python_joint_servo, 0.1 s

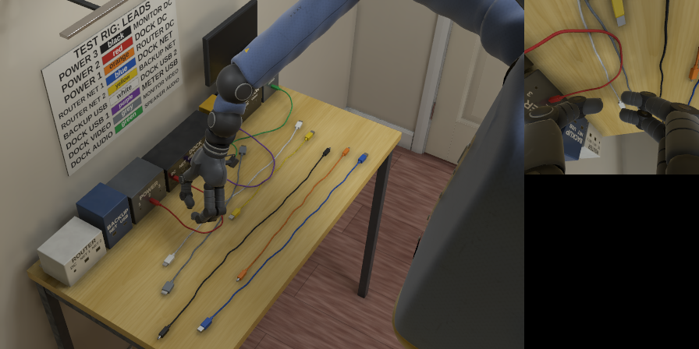R joints 85 35 -122 95 -33 -3 -11, 781 -109 84, 13 36 -92, -93 37 1, 25, tips 0 -24 159, 15 23 160, -15 23 160. Torso joints 922. Base. Camera -13 810 1370, 39 -61 -69, -84 -55 0
arm.servo_j([1.478, 0.614, -2.130, 1.657, -0.576, -0.048, -0.196])
arm.gripper.move(0.025)
arm.move_thumb(0.000, -0.024, 0.159)
arm.move_index(0.015, 0.023, 0.160)
arm.move_middle(-0.015, 0.023, 0.160)
torso.move(0.922)
base.move(0.000, 0.000, 0.000)

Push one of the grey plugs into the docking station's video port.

arm.servo_j([1.488, 0.524, -2.142, 1.642, -0.615, -0.023, -0.248])
base.move(0.000, 0.000, 0.001)
